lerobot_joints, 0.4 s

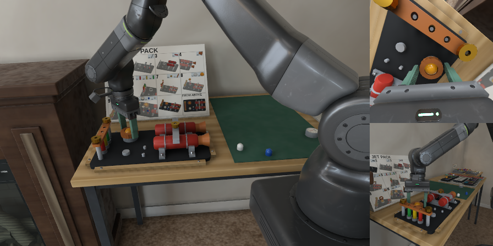R joints -50 59 66 0 55 -73, 502 427 843, 0 0 -100, 84 55 0, 66. Torso joints 470. Camera -235 312 1229, 89 -9 -45, -13 -99 -4
{"j1.pos": -50.1, "j2.pos": 59.0, "j3.pos": 66.0, "j4.pos": 0.0, "j5.pos": 54.9, "j6.pos": -73.2, "grip.pos": 60, "t1.pos": 470.5}

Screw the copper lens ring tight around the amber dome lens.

{"j1.pos": -50.0, "j2.pos": 59.0, "j3.pos": 65.9, "j4.pos": 0.2, "j5.pos": 55.0, "j6.pos": -124.9, "grip.pos": 60, "t1.pos": 470.5}
